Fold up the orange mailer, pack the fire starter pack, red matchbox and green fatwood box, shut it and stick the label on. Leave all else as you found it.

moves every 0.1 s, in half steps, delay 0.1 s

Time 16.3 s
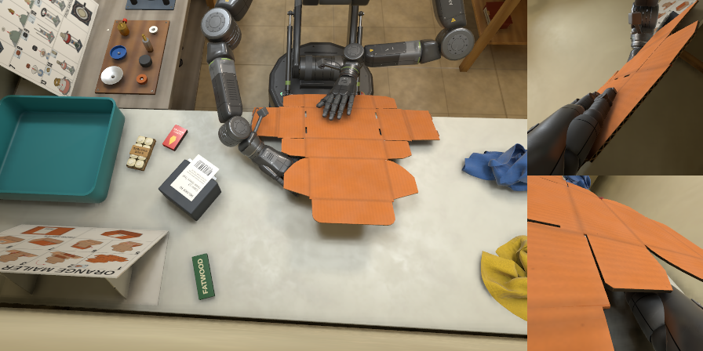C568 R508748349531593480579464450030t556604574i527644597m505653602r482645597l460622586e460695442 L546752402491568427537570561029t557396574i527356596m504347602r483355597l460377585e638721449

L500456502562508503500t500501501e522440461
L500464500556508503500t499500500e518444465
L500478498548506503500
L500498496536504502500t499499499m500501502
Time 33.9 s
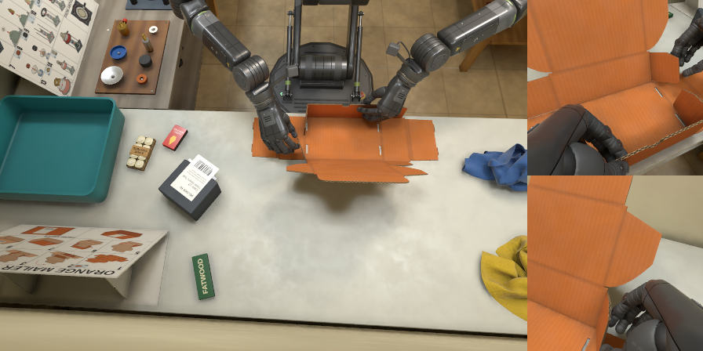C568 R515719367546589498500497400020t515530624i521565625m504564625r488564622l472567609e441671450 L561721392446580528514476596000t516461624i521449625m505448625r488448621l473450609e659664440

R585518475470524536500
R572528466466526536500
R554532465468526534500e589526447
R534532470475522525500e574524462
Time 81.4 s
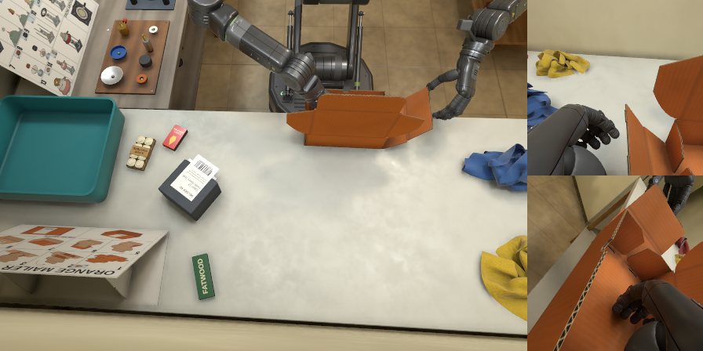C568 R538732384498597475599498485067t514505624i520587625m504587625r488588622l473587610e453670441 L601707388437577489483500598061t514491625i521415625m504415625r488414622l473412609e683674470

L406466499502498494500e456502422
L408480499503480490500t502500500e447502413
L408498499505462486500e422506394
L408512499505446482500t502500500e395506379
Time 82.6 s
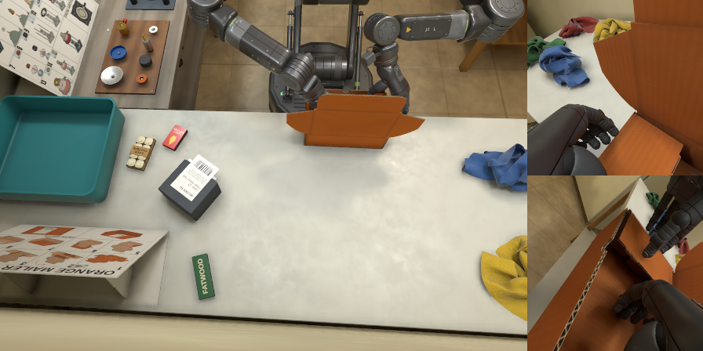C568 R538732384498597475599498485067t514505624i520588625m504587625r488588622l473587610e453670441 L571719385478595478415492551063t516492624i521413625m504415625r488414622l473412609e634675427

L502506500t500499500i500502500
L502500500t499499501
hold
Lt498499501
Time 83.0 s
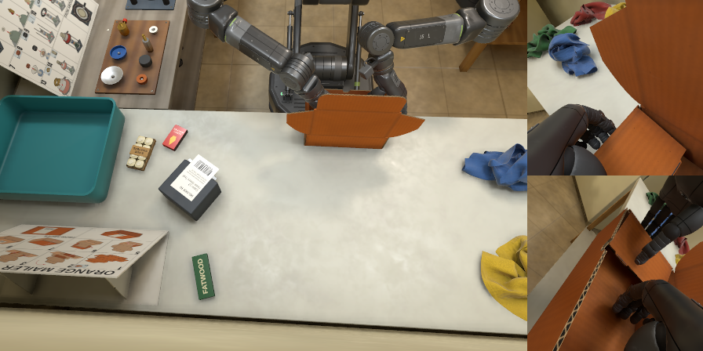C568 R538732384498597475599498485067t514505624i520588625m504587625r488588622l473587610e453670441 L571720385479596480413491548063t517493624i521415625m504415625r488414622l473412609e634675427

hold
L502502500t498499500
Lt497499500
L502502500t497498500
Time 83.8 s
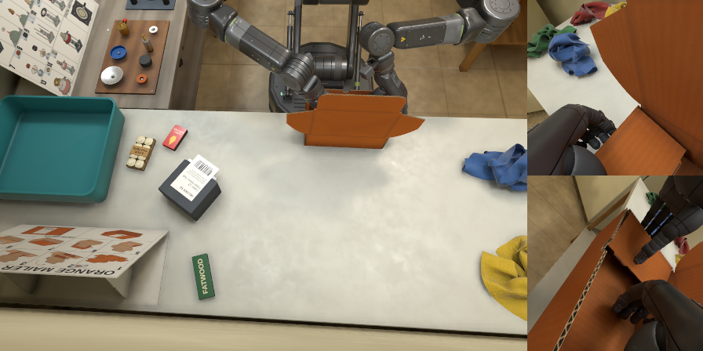C568 R537732384498597475599498485067t514505624i520588625m504587625r488588622l473587610e453670441 L571721385479596480413491548063t516493625i521415625m504415625r488414622l473412609e634675427

L492512492502492492500e469484490
L489520487503490490500t500496500i500505500m500505500r500505500l499504500e463480488
L493522482t500494500i500499500m500505500r500505500l499504500
L499526482500498496500m499505500r500505500l500504500
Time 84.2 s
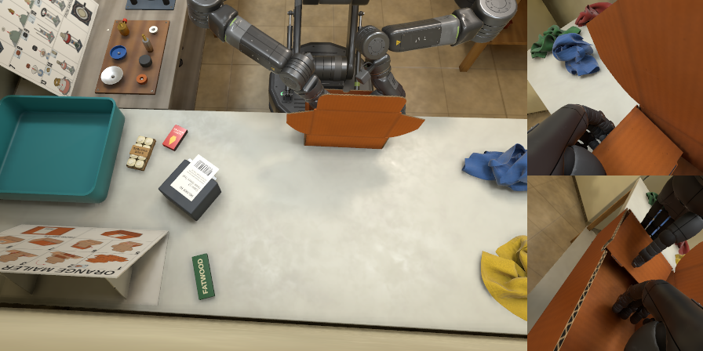C568 R538732384498597475599498485067t514505624i520588625m504587625r488588622l473587610e453670441 L571723383484597480410494544057t515491624i521417625m505420625r488419622l473417609e629672426

L503524482t501500500m499505500r500505500l500504500
L505520484496500498500t501493500i500504500m500501500l500503500
L505516486494500496500t501492500r500501500
L505512488492500494500t501491500i500505500m501500500r500501500l500502500
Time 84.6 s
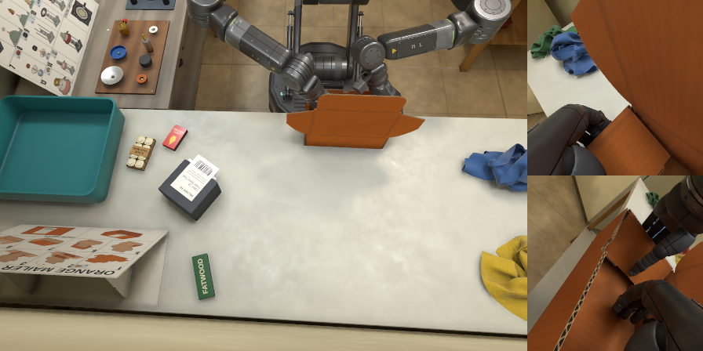C568 R537732384498597475599498485067t514505624i520588625m504587625r488588622l473587610e453670441 L571727380485597479410496544053t515489624i521418625m504424625r488424622l472421609e629674425

L505508488490500493500t501492500i500504500m500502500r500502500l500503500
L505506490487500491500t501493500i500504500m500503500r500503500l500503500
L504504492485500489500t500493500i500503500m500504500r500503500l500503500
L504500494483500487500t500493499i500503500r500503500l500503500
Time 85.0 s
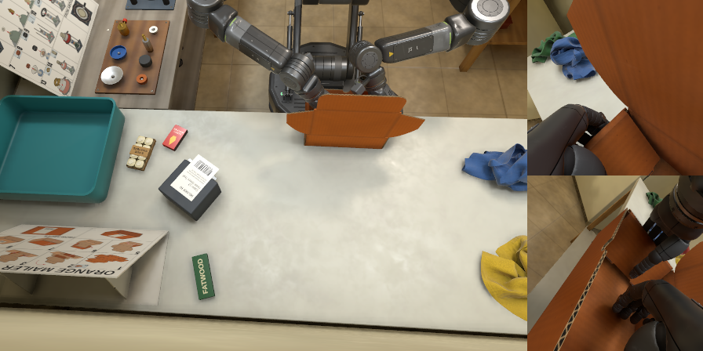C568 R537732384498597475599498485067t514506624i520588625m504587625r488588622l473587610e453670441 L572728378490596473410504544044t515483625i521423625m504426625r488427622l472425609e627675425

L504498498483500487500t500493499i500504500m500504500r500504500l500504500
L504498500485502489500t501493499l500504500
Lt500493499i500503500m500503500r500503500l500503500
Lt500493499i500503499m500503499r500503500l500503500
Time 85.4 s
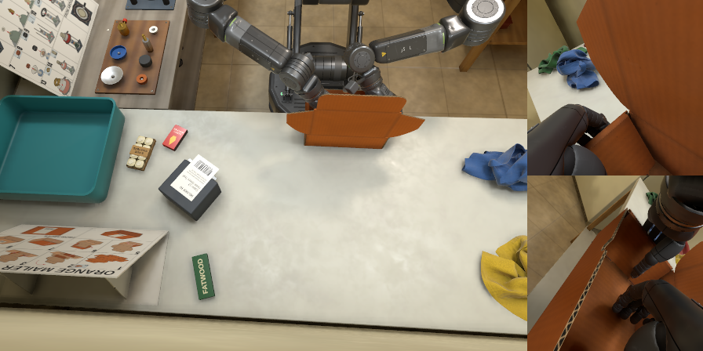C568 R537732384498597475599498485067t514506624i520588625m504587625r488588622l473587610e453670441 L573728377497593463411515543036t515480624i521427625m504430625r488431622l472429609e626675425

Lt500492499i500503500
R500500500500500500500 Lt500491499i500504500m500503500r500502500l500502500
Lt501491498i500504499m500502500
Lt501490498i500506499m500503500r500502500l500502500
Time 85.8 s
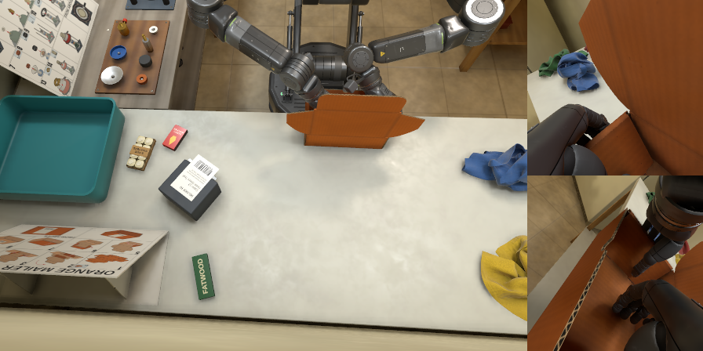C568 R537732384497597475599499485066t515507624i521588625m504587625r488588622l473587610e453670441 L573728377498593463411515543029t515475624i521428625m504433625r488433622l472432609e626675425

R500500504 Lt501490498i500508498m500504499r500503500l500503500
hold
L500498504498500498500t500490498i500510498m500504499
L502496506492500494500t500488497i500510498r500501500
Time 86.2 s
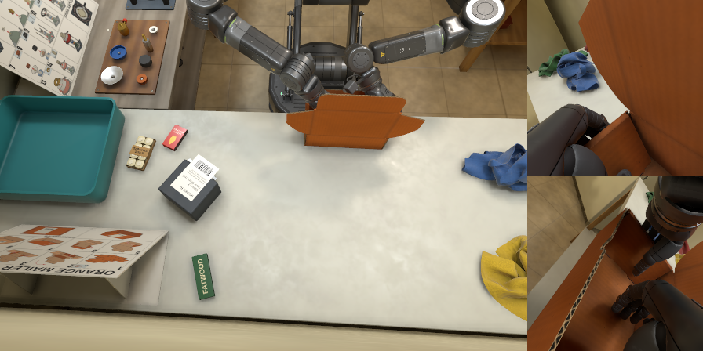C568 R537732383498597475599498485065t515507624i521587625m504587625r488588622l473587610e453670441 L573728377498593463411515543025t516472623i521429625m504435624r488436622l472434610e626675425

Rt501500500 L502496508487502491500t500486496i500511498m500504499l500501500
L504498508483502487500t500485496r500501500
L504498508485502487500t500484495i500512497m500504499l500501500
L506500506487502489500t500483495i500513497m500505499r500501500
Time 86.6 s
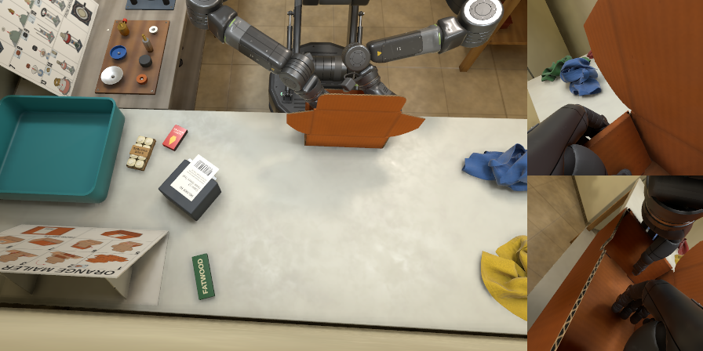C568 R538732384498597475599498485065t515507624i521588625m504587625r488588622l473587610e453670441 L573728377503589455413524542024t517472623i521430625m504436625r488437622l472435610e624675425

L506498506490502493500t499482495i500514496
L506498504492502492500
Lt498480494i500516496m500505498l500501500
hold
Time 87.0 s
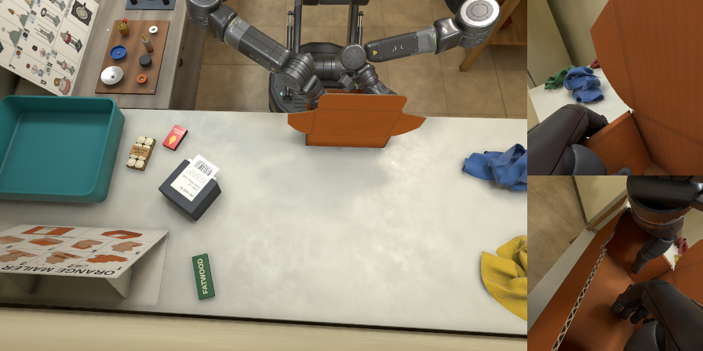C568 R538732384499597475599498485065t515508624i521589625m504587625r488588622l473587610e453670441 L574728378506587450414530542022t518471623i521430626m504437625r488438621l472436610e624675424

L500500500498500498500t498479493i500517495m500506497
Lt498478492i500518494
hold
L502498502t498476491i499519494m501507497
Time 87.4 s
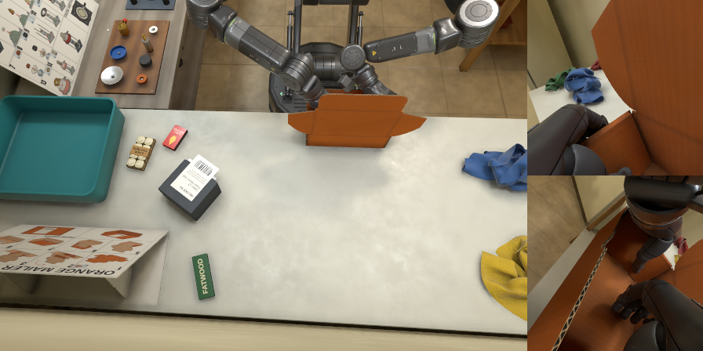C568 R538732384498597475599498485065t515507624i521589625m504587625r488588622l473587610e453670441 L574728378507586450414531542021t518470623i521430626m504438625r488438621l472437609e623675424

hold
Lt498475491i499521494m501508497r500502500l501501500
Lt500476491i500522493m500509497l501502500
Lt501477491i500522493m500509497r500503500
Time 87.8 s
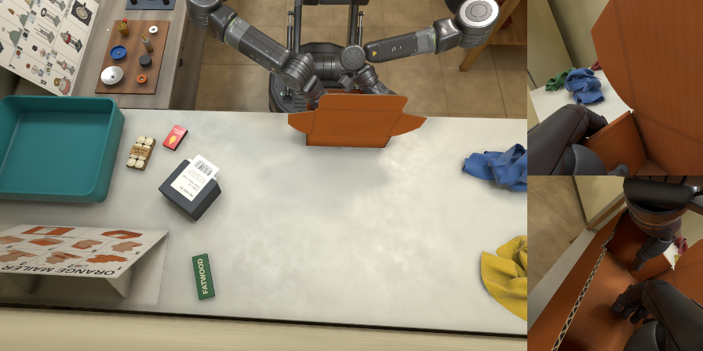C568 R538732384499597475599498485065t515507624i521588625m504587625r488588622l473587610e453670441 L575728378507586450414531541012t514464622i520433625m504440624r488439622l472437609e624675425

Lt502481492i500520493m500507498r500503500l500503500
Lt502480491i500521492
Lt502478490i500522491m500507497r500502500l500503500
Lt502476489i499523491m500508497r500502500
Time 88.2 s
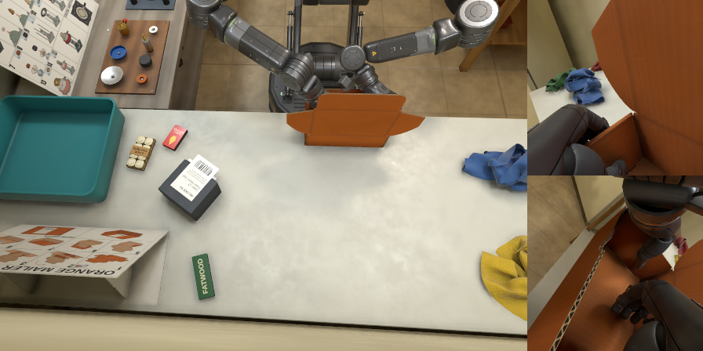C568 R538732384499597475599498485065t515507624i521587625m504587625r488588622l473587610e453670441 L575728378507586450415532541005t515460621i521437625m504444623r488442622l473440609e623675424

Lt501474488r500502500l500502500
Lt501473487i498525490m501508497r500502500l500502500
Lm501509496r500502500
hold
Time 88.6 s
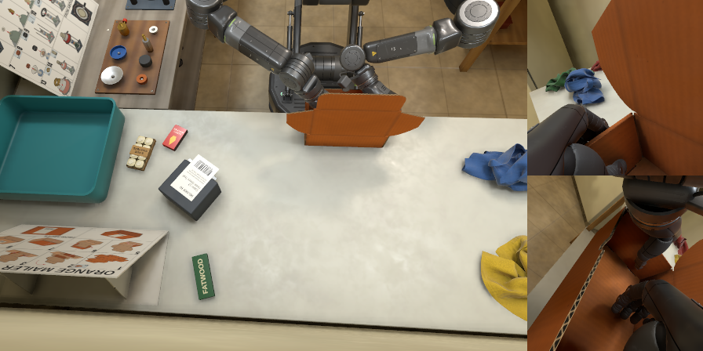C568 R538732384498597475599498485065t515507624i521587625m504587625r488588622l473587610e453670441 L574728378507586450415531541003t515460622i518438625m504444624r488444622l473443610e623675424

Lt501476489i503523491m501510496r500502500l500501500
Lt501477490i504522492
Lt500479491i504521492m501509496
L500498502t499484494i502515495m501507497
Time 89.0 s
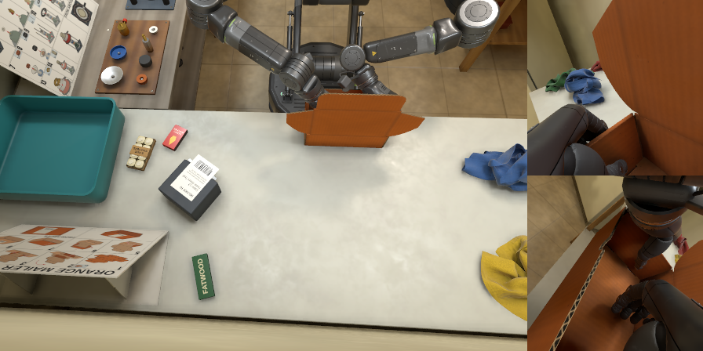C568 R537732384498597475599498485065t515507624i521586625m504587625r488588622l473587610e453670441 L575728378507586450415532541003t517461623i521438626m504446624r488447622l473444610e623675424

L500502502t496487495i499513495m500505497
L498504502t495489496i499511496m500504498
L500508502t495491497i500510497m500504498
L500510502t495493497i500510497m501503498
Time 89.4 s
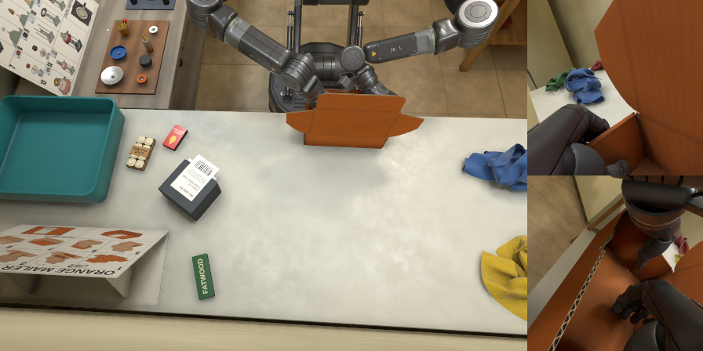C568 R537732384498597475599498485065t515507624i521586625m504587625r488588622l473587610e453670441 L574728378507586449415532541004t517461623i521438626m504446624r488447622l473444609e623676424

L500516502t495494498i500509497
L500520502i500510497
L500526502t495495498
L500530502
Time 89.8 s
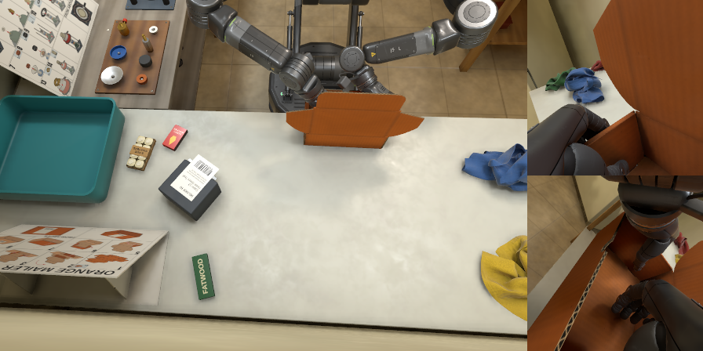C568 R537732384498597475599498485065t515507624i521587625m504587625r488588622l473587610e453670441 L574730378507586449414532541005t517461623i521437626m505445624r488447622l473444609e623677425

L500530502t500492497i499508498m500502500e494510500
L500534502
hold
L502530502
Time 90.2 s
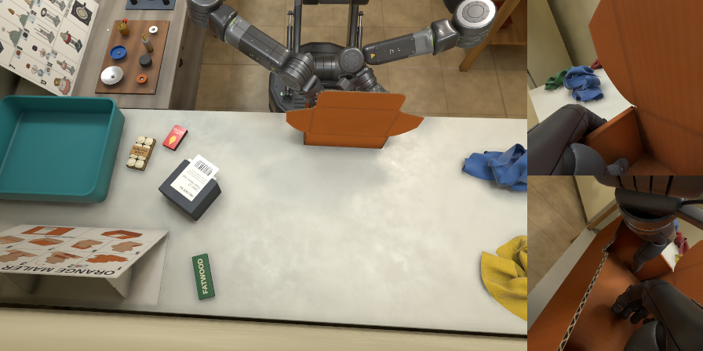C568 R537732384498597475599498485065t514507624i521587625m504587625r488588622l473587610e453670441 L574731378507587451415531542004t519459622i521436626m504444625r488447622l472444609e623677425

hold
L502528500
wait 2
L500508498t498498499i500505498m500502499
L498492496492502500500t500499500i500501500m500501500
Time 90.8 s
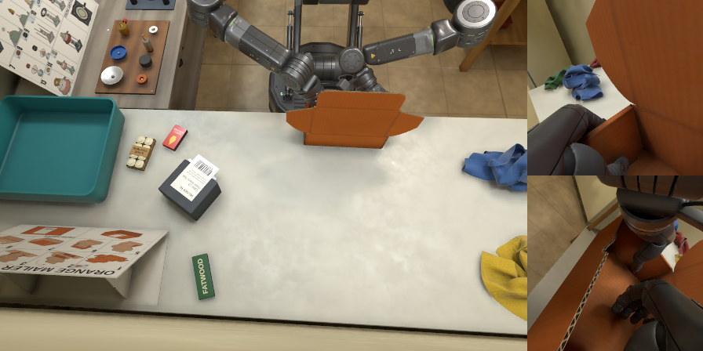C568 R537732384498597475599498485065t514507624i521587625m504587625r488588622l473587610e453670441 L574731378507588452415530543004t519459622i521436626m504444625r488447622l472444609e623677425

L498482494492502500500t500501500i500499500m500499500r500499500l500499500
L498474496t500501500i500499500m500498500r500498500l500498500
L500464502500500502500t500502500i500498500m500498500r500497500l500497500
L502454506508502506500t500503500i500498500m500497500r500496500l500496500e514470501
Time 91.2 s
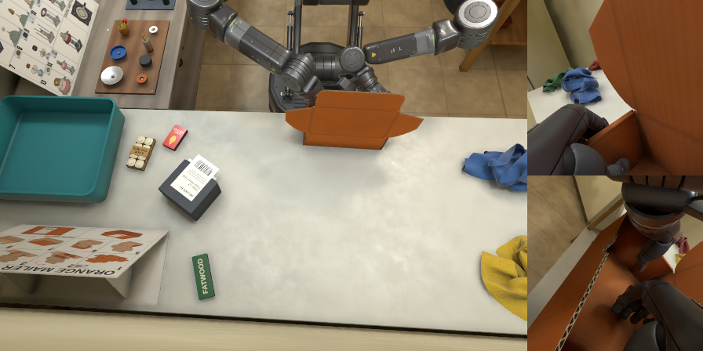C568 R537732383498597475599498485066t515506624i521586625m504587625r488588622l473587610e453670441 L574727377507587451415531543009t519461622i521433626m504441625r488445622l472442609e623675424

L504436508519504511500t499511501i500494499m500489499r500488500l500491500e528456502
L506420508527506515500t497517502i500488499m500486500r500483500l499485500e536438506
L507414510535508516500t497522502i500486499m500485500r500480500l500482500e539436510
L512416507537516516500t497522501i500484499m500483500r500480500l501478500
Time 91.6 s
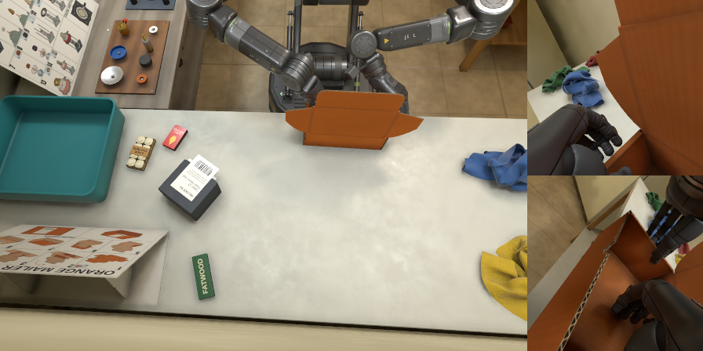C568 R537732384498597475599498485065t515507624i521587625m504587625r488588622l473587610e453670441 L574714379497594465415516550037t517477624i521422625m504428625r488428622l471427610e629665425

L540434508523548515500t498516500i500490500m500485500r500484500l501486500
L572450504505584514500i500495500l502493499
L594470497491606517500t500504500l501497499e701506617
L593480485485608519500e682522636
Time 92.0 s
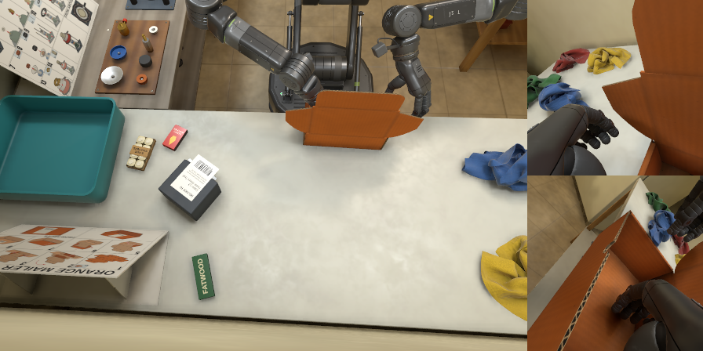C568 R537732384498597475599498485065t515507624i521586625m504587625r488588622l473587610e453670441 L584704380477595479444504583065t515493624i521413625m504413625r488412622l473413609e655661438

L579492478483594519500e635528625
L563496475483576517500
L551500473485564517500
L536502470487552515500
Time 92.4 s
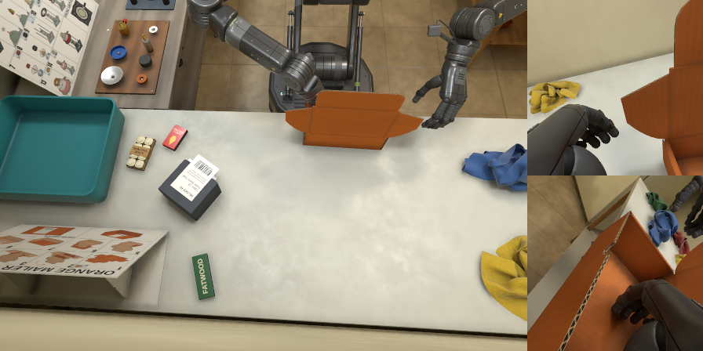C568 R538732384498597475599498485065t515507624i521586625m504587625r488588622l473587610e453670441 L596703376457590489494510599066t515493624i521413625m504413625r488412622l473411609e675665457

L502500464487532511500
L463500474488512503500
L443498513492502496500
L445498557496498492500
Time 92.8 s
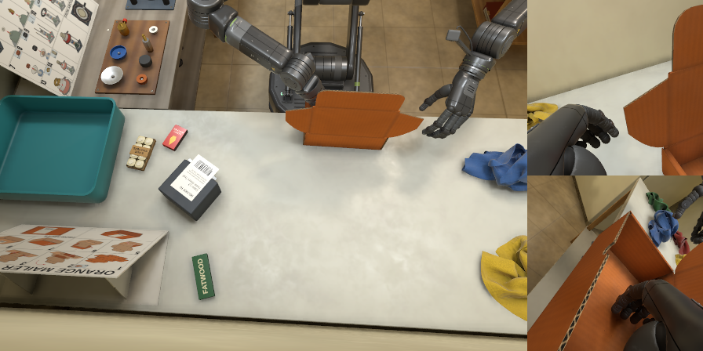C568 R538732384498597475599498485065t515507624i521586625m504587625r488588622l473587610e453670441 L592703372453588489508517598066t515493624i521413625m504413625r488412622l473411609e674667456

L458496580497498490500e507492510
L458498584499498488500e504490504
L448496573499498486500e485488481
L433498558499498484500e470490460
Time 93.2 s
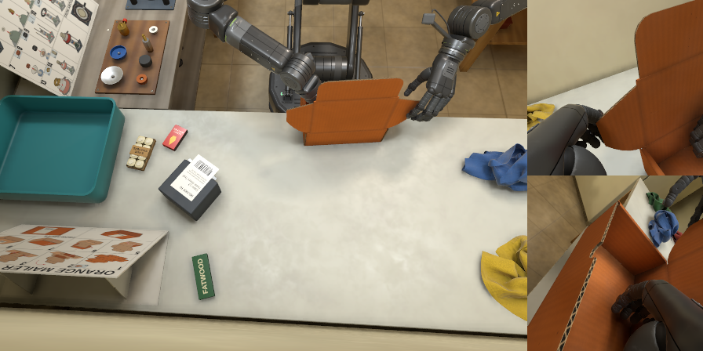C568 R538732384498597475599498485065t515507624i521586625m504587625r488588622l474587610e453670441 L585703386460591487508518598066t515493624i521411625m504413625r488412622l473411609e675665456

L426498534499498488500
L439498517i501503501
L484500505i501504501
L532498500500504500500
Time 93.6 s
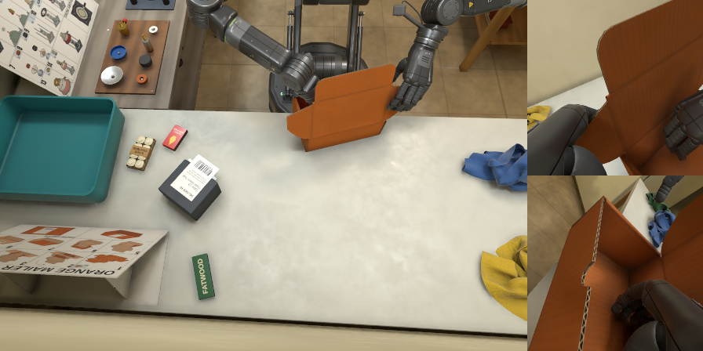C568 R538732384498597475599498485065t515507624i521586625m504587625r488588622l475587610e453670441 L575702390465592486507518598067t515493624i520410625m504413625r488412622l473411609e668664449

L572496492500510500500i501505500
L588494497500520498500
L593490525499532490500i500504500
L583488550497538486500
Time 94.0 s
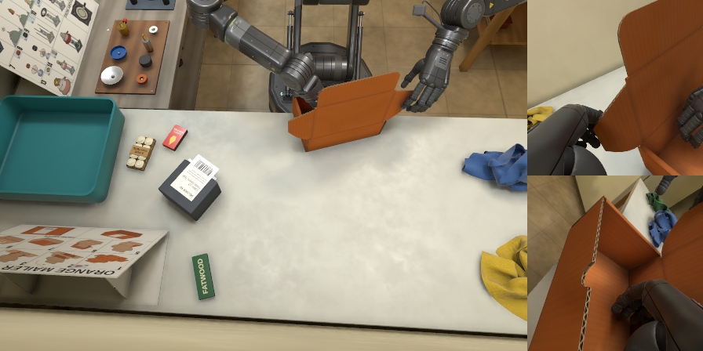C568 R538732384498597475599498485065t515507624i521586625m504587625r488588622l475587610e453670441 L590702391465593490519517597065t515493624i521414626m504413625r488412622l473411609e678665462

L552488543497528490500i500501500
L519494521i500499500
hold
Li500498500
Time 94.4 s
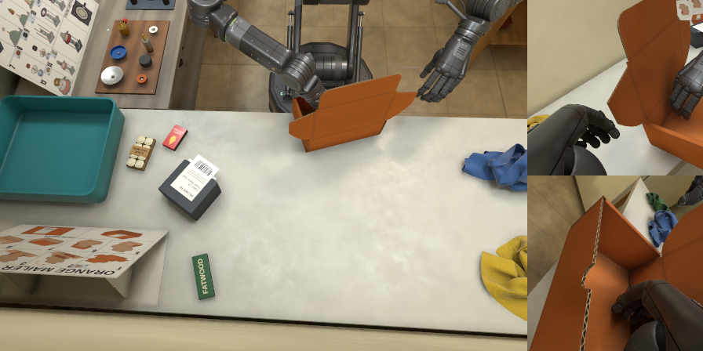C568 R538732384498597475599498485065t515507624i521587625m504587625r488588622l474587610e453670441 L596701396468595493531517593065t515493624i521414626m504413625r488412622l473411609e683665470

hold
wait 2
L498496504
hold
L498496504
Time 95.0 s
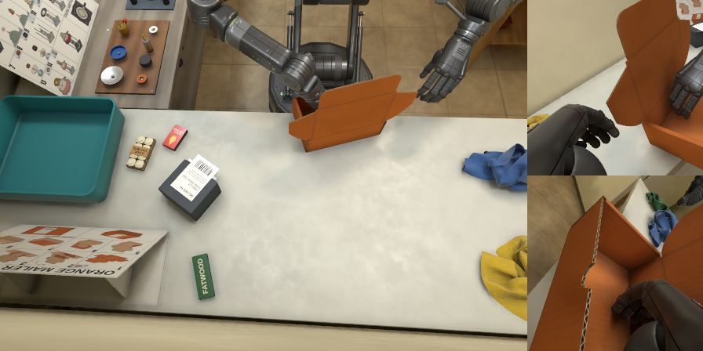C568 R538732384498597475599498485065t515507624i521587625m504587625r488588622l474586610e453670441 L596701396468595493531517593065t515493624i521413626m504413625r488412622l473411609e683665470

hold
hold
R498478504 L447492517491532480500e478480459
R500450508 L393488528482566461500
R503410516500502500500t500499500 L353490520473590449500
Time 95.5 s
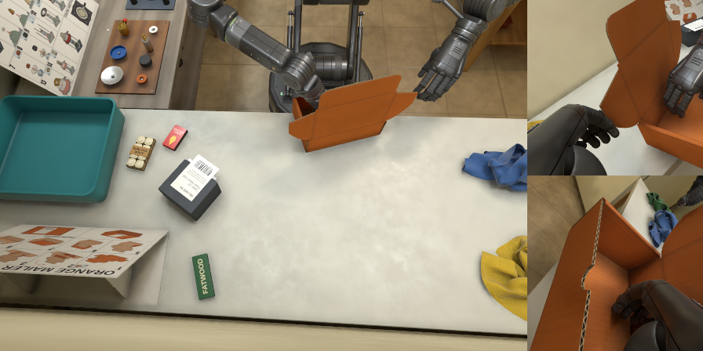C568 R538729384498597475599499485065t515507624i521587625m504587625r488588622l473587610e452668442 L588700399478597493550517585065t515493624i521413626m504413625r488412622l473411609e679662463

R503386524500504500500e490438509 L352502496471594453500
R502372534500504500500e487430515 L356516474472594457500
R492376538502508496500e479436523 L372534459472586463500
R460396538511530485500 L401566451479564475500
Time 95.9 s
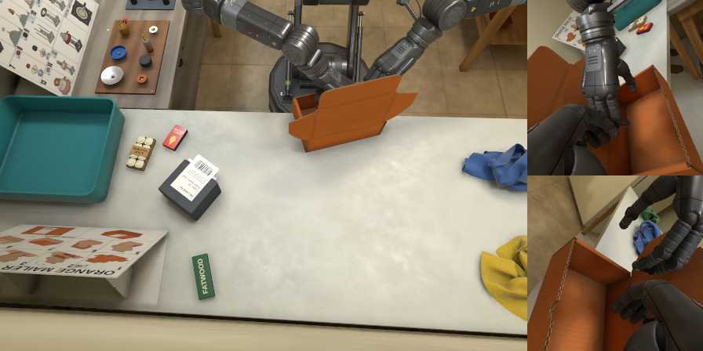C568 R537708389496597476598499481063t515506624i521586625m503583626r488588622l473587610e449656445 L563702395500598482592507538062t515493624i521414626m504419625r488412622l473411609e658657440

R440416537520552471500i500501500 L431600448485542485500e423544444
R436430533524568463500m501514499 L457640454495520488500i500497500m500488500e438560457
R411470515530578464500m502509499 L482632459e457560474
R400492503532584462500m501502500 L499610476m500498500e479554489
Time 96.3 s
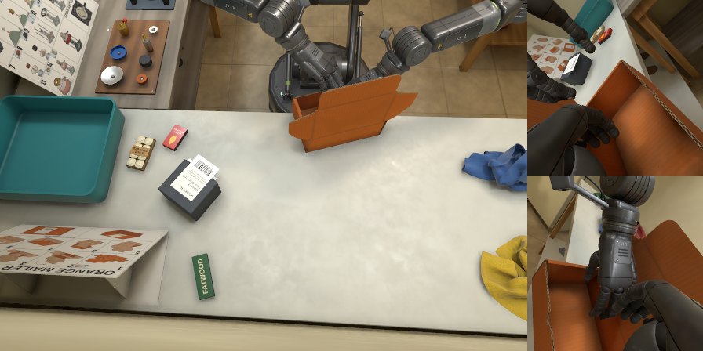C568 R523696394511599490580486442067t515506624i521587625m503588625r488588622l473587610e435653458 L553723385502597475598502519066t515493624i521412626m504411626r488412622l473411609e647667432

R402498497530584460500 L503574490i499500500m500501500
R405504485526584461500m500498500 L504546500i500501500
R408508471524586459500m500499500 L504532502500500500500
R413520443518586459500 L506528502
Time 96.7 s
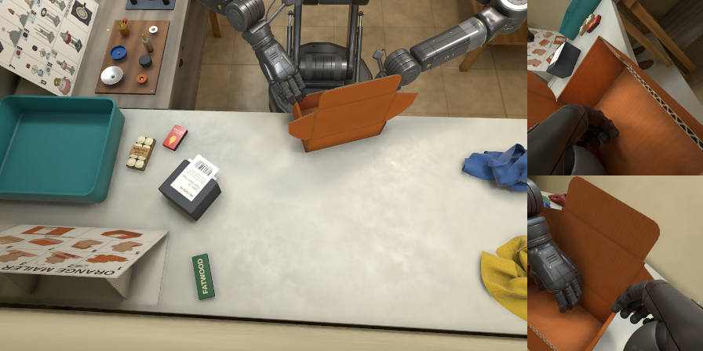C568 R506696392533594495532484407066t515506624i521587625m504588625r488588622l473587610e425657472 L553732384503597474598503520067t514495624i520413626m504412626r488412622l473411609e645672431

R424526422512582463500e492518508
R453520436505554478500e502510494
R482508467501526490500e502500496 L508528500i502499500
Lt501497501
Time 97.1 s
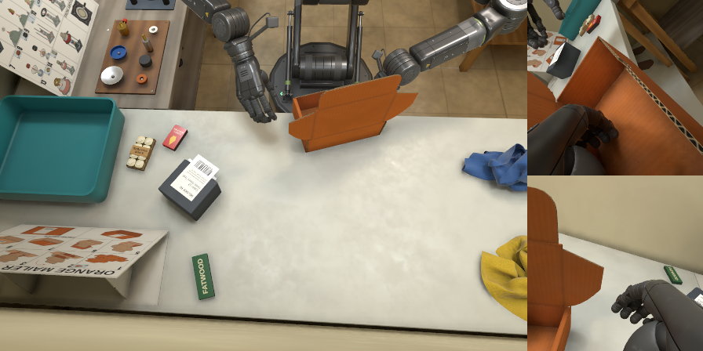C568 R495700381546588485492487401066t515506624i521587625m504588625r488588622l473587610e424659473 L553732384503597475598503520068t514496624i520414625m504412626r488412622l473411609e645672431

R504496500 L508528502t501497501
Lt501496501
Li502498500
hold
R504498496 Lt502495501
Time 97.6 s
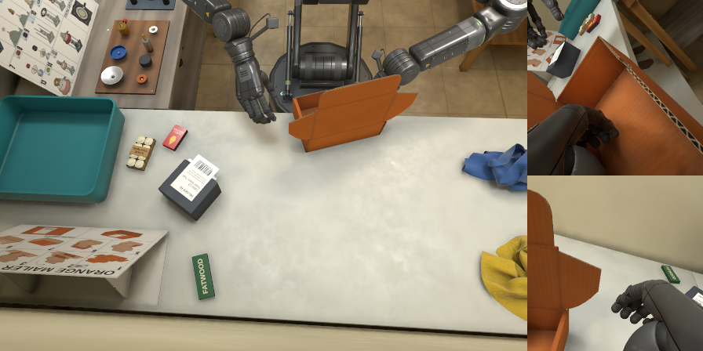C568 R496700381546588485492487401066t515506624i521587625m504588625r488588622l473587610e425659473 L553732384503597475598502520067t514495624i521413625m504412626r488412622l473411609e644672431

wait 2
Lt502495500i502498500
Lt501496500i501501500
Lt501493500i500504500m500502499
R507502482500490500500 Lt501490500i500505500m500503499
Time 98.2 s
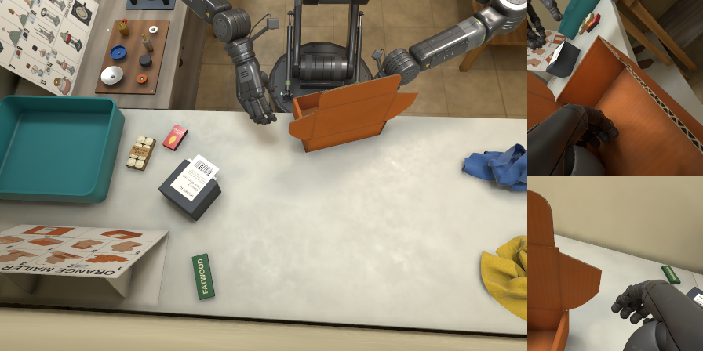C568 R496700381546588485492487401066t515506624i521587625m504588625r488588622l473587610e425659472 L553732384503597475598502520067t514495624i520413625m504413625r488412622l473411609e644672431

R517508449498470500500 Lt501492501i500503501m500502500
R526514421496456500500 Lt501493500
R529514406492450500500e552540419 Lt501495500i501501500m500499500
R533510452492462500500e533540448 Lt501496500i501501500m500499500
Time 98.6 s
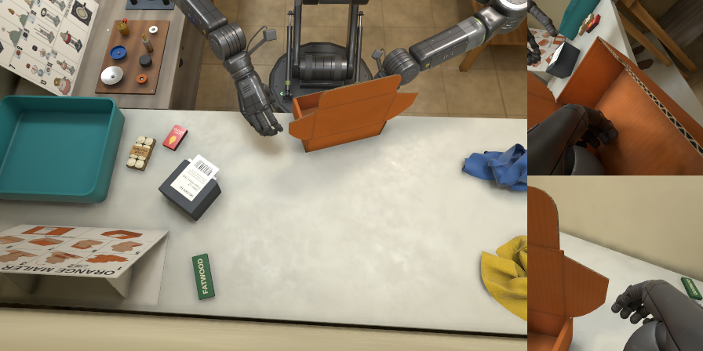C568 R500702369548588494516485402066t515506624i521587625m504588625r488588622l473587610e431662462 L553732384503597475598502520066t514495624i520413625m504414625r488412622l473411609e645672431

R535506520494482504500 Lt501497500
R530500573494496508500
R525496589497502510500 Li501500501
R533498584497502514500
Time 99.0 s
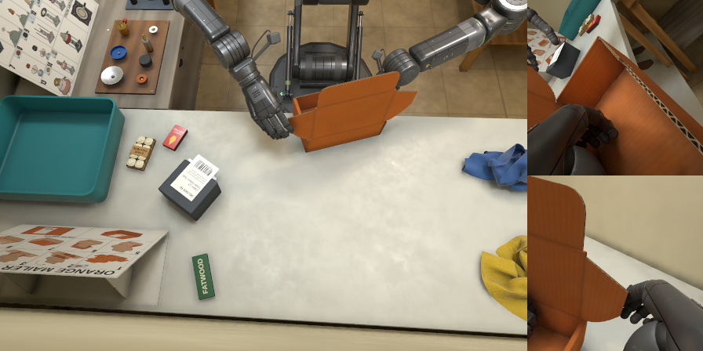C568 R505703377545589495524482404068t515506624i520590625m504588625r488588622l473587610e429663464 L553733384503597475598502520067t514496624i520414625m504414625r488412622l473411609e645672431

R550500575497502516500 Lm500499500
R565498555497502514500i501496501 Li501499500
R570498536e519484475 Lt501497501
R539498514i502495501
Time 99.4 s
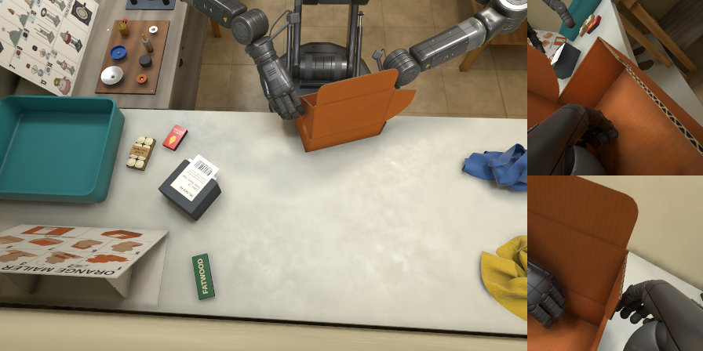C568 R514703388537593492523482404067t515506624i520589625m504588625r488588622l473587610e429660464 L553733384503597475598503520067t514496624i520414625m504413625r488412622l473411609e645672431

R492500498
R447498483502492500500
R424496474500484500500
R409494491498472504500
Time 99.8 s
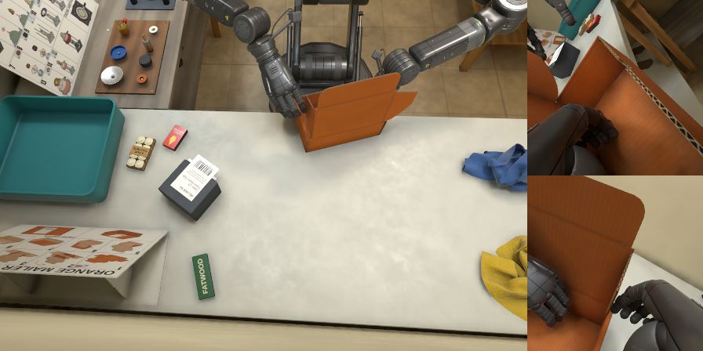C568 R508703386537593494527483405066t515506624i522586626m504588625r488588622l473587610e428660467 L553732384503597475598502520067t514496624i520414625m504413625r488412622l473411609e644672431

R403490523495462512500i500500499
R399484525491456521500i499501499 L500524506502482500500e498524502
R402476499489454527500i499502500e489514519 L489520513502458500500e490548501
R406470471488452529500 L481516513502440500500e478558497
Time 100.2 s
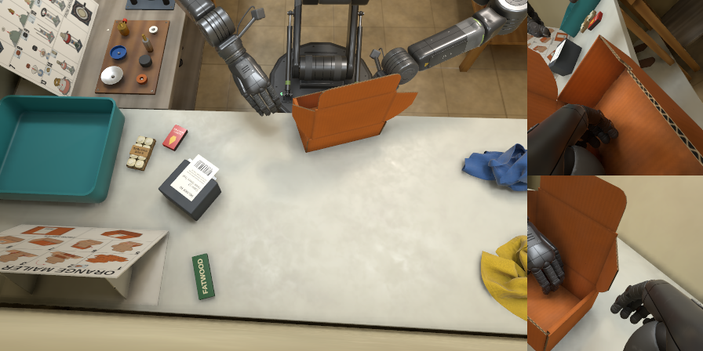C568 R489700389528596498552483417066t515506624i521586625m504588625r488588622l473587610e423662476 L552733385506597475595502530066t512495624i520416625m504413625r488412622l473411609e644675431

R395466456486446535500i500501500 L489514491502452500500
R387460452484444537500 L504512462500474500500
R416470466489458527500 L517514441
R461484484495478514500 L523514435
